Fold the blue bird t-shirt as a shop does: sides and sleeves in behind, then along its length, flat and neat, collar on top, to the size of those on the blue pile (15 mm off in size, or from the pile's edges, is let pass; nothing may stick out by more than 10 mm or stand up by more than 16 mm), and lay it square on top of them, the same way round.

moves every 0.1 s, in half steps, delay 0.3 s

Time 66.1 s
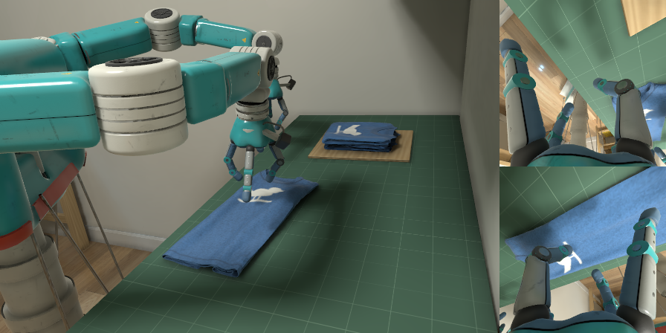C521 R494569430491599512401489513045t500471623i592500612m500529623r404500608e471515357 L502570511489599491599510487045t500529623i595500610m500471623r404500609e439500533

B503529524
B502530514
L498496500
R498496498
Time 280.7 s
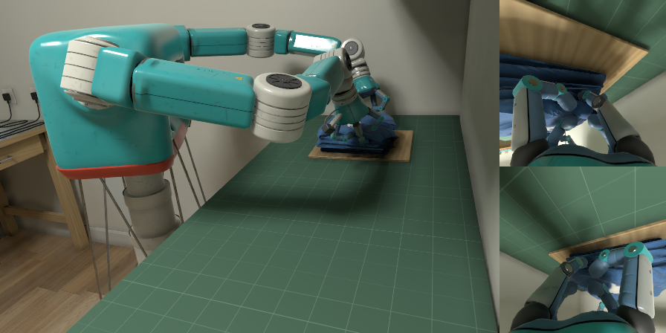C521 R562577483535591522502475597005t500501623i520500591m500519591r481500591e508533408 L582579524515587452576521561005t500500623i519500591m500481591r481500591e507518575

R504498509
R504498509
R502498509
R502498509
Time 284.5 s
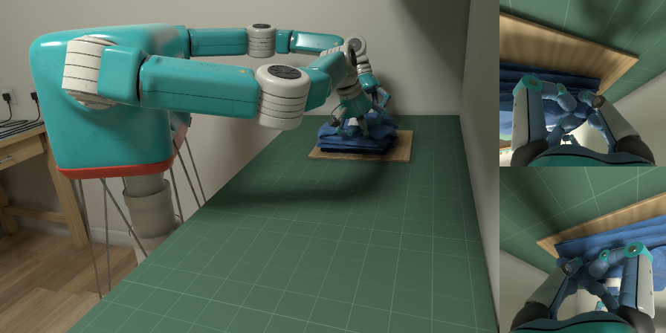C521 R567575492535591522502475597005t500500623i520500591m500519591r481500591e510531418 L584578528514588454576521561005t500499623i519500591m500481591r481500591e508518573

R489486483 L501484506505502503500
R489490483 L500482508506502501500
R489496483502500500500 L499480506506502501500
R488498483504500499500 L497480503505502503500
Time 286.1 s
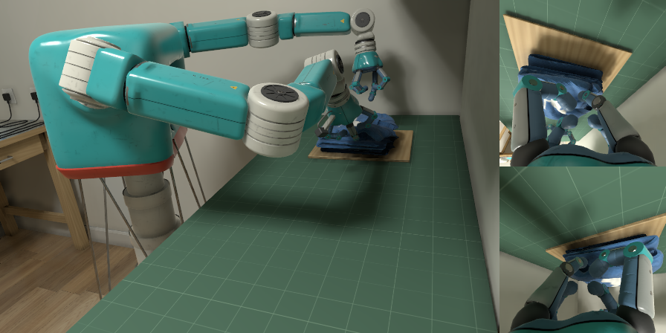C521 R557574482538586535499463593005t500500623i520500591m500519591r481500591e505536398 L582564531502595470579517558005t500499623i519500591m500481591r481500591e509509561

R494516501506500499500 L486476489503502503500
R495512505504500499500 L486478491505502503500
R497510505504500499500 L487480487505502503500
R497512505504500499500 L487478487503502503500
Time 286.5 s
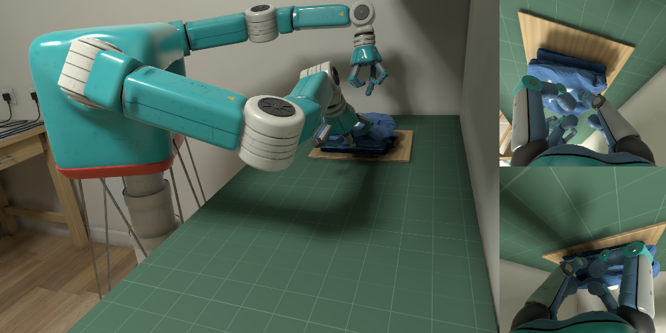C521 R556578482540583538498459591005t500500623i520500591m500519591r481500591e503540396 L579560529500597474580516558005t500499623i519500591m500481591r481500591e509505562

R497510505504500499500 L486480489503502503500
R497508505 L488482491504502501500
R499508504502500498500 L490484491504502501500
L493490494
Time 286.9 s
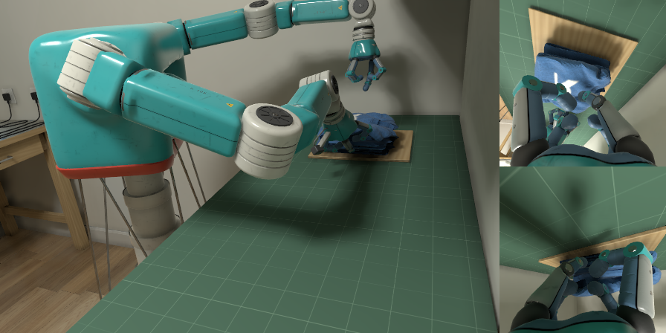C521 R555582483540581542498455589005t500500623i520500591m500519591r481500591e502543395 L576555526497597478581516557005t500499623i519500591m500481591r481500591e509502561

hold
hold
hold
R500496502 L498496500
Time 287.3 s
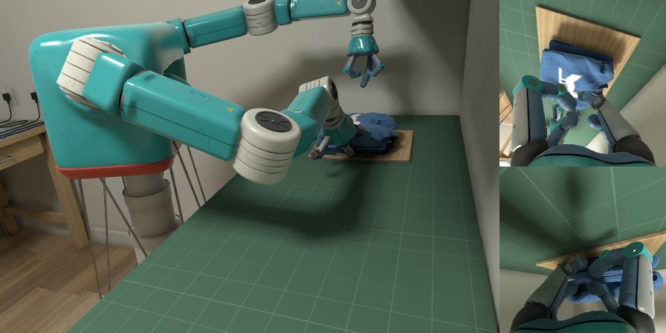C521 R555584484541580543498454589005t500500623i520500591m500519591r481500591e501545396 L574552524496598480581515557005t500499623i519500591m500481591r481500591e509499560

R501496504
R501498506
R500498508
R502496509
R502496511
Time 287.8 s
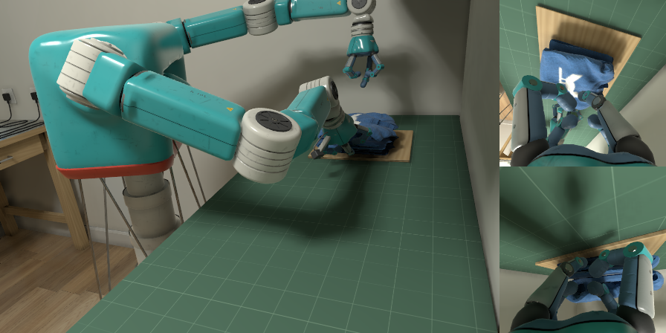C521 R555584484541580543498454589005t500500623i520500591m500519591r481500591e501545396 L574552524495598480581515557005t500499623i519500591m500481591r481500591e509499560

R502498511
R504498511
R504496509
R504496511
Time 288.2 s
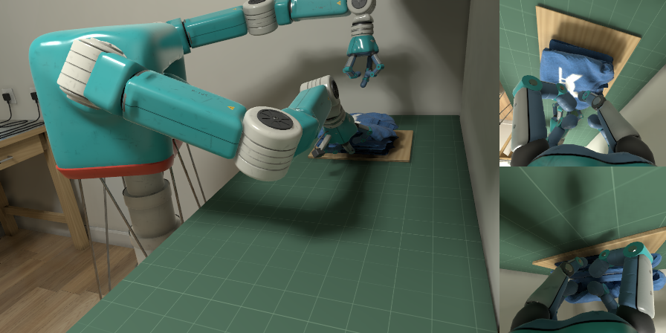C521 R556584486541580543497454589005t500500623i520500591m500519591r481500591e502545398 L574552524495598480581515557005t500499623i519500591m500481591r481500591e509499560

R504496511
R502496511
R502498511
R504498511
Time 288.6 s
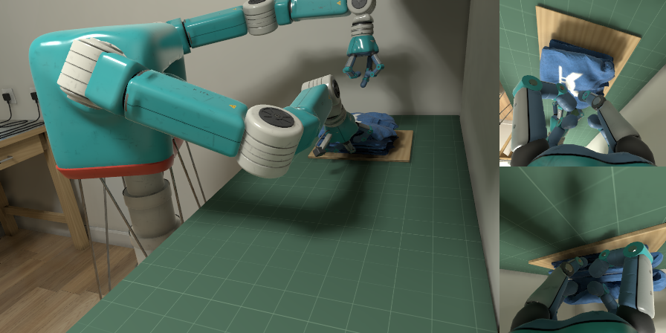C521 R557584488541580543498454589005t500500623i520500591m500519591r481500591e503545401 L574552524495598480581515557005t500499623i519500591m500481591r481500591e509499560

R504498511
R502496511
R502496509
R504498509
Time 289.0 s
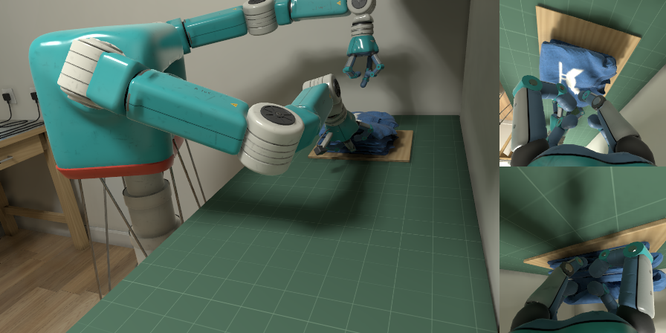C521 R558584491541580543498454589006t500500623i520500591m500519591r481500591e503544403 L574552524495598480581515557005t500499623i519500591m500481591r481500591e509499560

R504498511
R502496511
R502496509t500499500
R501498506
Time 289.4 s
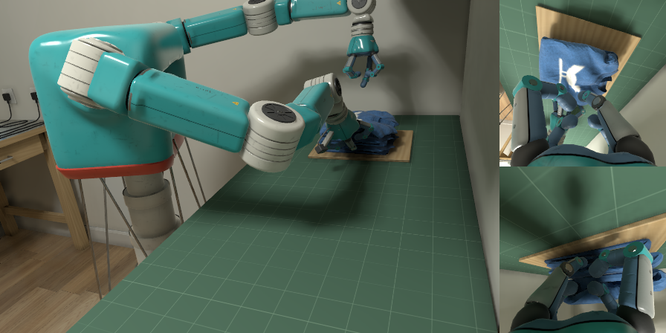C521 R559584493541580543498454589005t500500623i520500591m500519591r481500591e504544406 L574552524496598480581515557005t500499623i519500591m500481591r481500591e509499560

hold
hold
R500498500
R498496500
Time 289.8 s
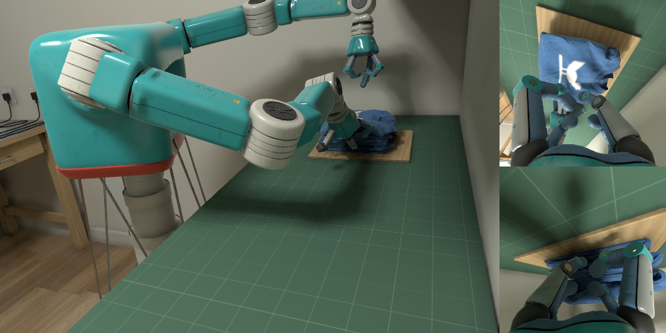C521 R560584495541580543497454589006t500500623i520500591m500519591r481500591e504544408 L574552524495598480581515557005t500499623i519500591m500481591r481500591e509499560

R497494495498498502500 L497496503500500498500
R494490488496498501500 L494496507
R493486486494498501500 L494494509503500497500
R491484486494496501500t500501500 L496494509
R491482486493496503500 L496494509501500496500
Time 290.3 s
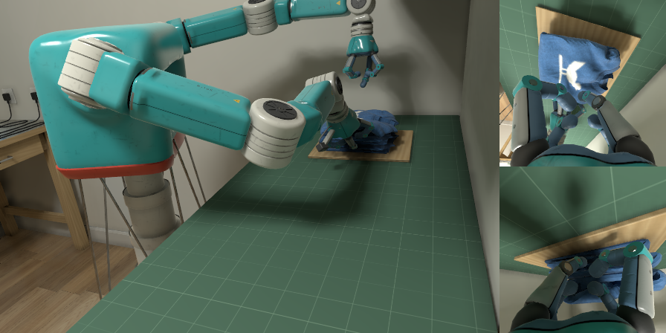C521 R560583494540581543497455589006t500500623i520500591m500519591r481500591e504544407 L574552525496598481581514557005t500499623i519500591m500481591r481500591e509499561

R491480486491496502500 L493496511501500494500
R491478488491494502500 L493496513503500495500
R489476487491494502500 L495494513503500497500
R490474490491496502500 L495494511503500497500
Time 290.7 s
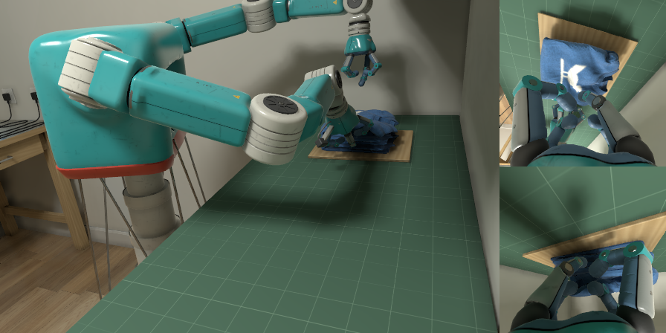C521 R558580491538584539495459591006t500500623i520500591m500519591r481500591e505541405 L574552527499598482582511557005t500499623i519500591m500481591r481500591e508498565

R491472494491496504500 L493494511503500495500
R490468498489494504500 L493494513503500495500
R490464500489494502500 L493494515503500495500
R489464502491494502500 L493494515503500495500
